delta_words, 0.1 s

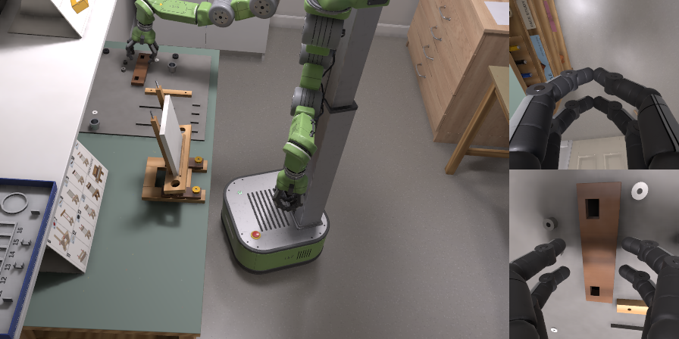R -327 1502 1879, -14 99 0, 99 14 -4, 60, tips 18 -38 147, 18 38 146, -18 38 147, -18 -38 146. L 238 1372 1053, 0 100 0, 98 0 -18, 0, tips 19 6 146, 18 -7 146, -18 -7 146, -18 6 146. Base. Camera 1579, 7 76 65, 100 -10 0

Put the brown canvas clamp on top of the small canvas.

R right 1 down 23 near 1 tipaway 0 open 1t500500500i500500500m500500500r500500500 L right 0t500497499i500504498m500504498r500497498 B500500500
